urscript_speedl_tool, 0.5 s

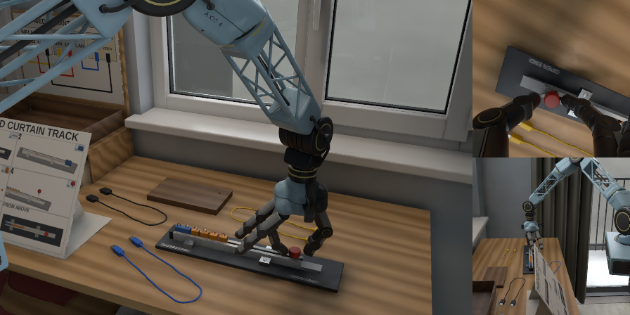R 143 604 834, 0 100 0, -100 0 -1, 33, tips 0 -30 176, 30 124 157, 0 27 178, -30 125 157. Camera 666, 1 42 91, 100 -1 0

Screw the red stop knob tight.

speedl(in_tool([0.001, -0.001, 0.002, 0.02, 0.01, -0.90]), a=5)
rq_move(200)
set_thumb([0.000, 0.000, 0.000])
set_index([0.000, 0.000, 0.000])
set_middle([0.000, 0.000, 0.000])
set_ring([0.000, 0.000, 0.000])
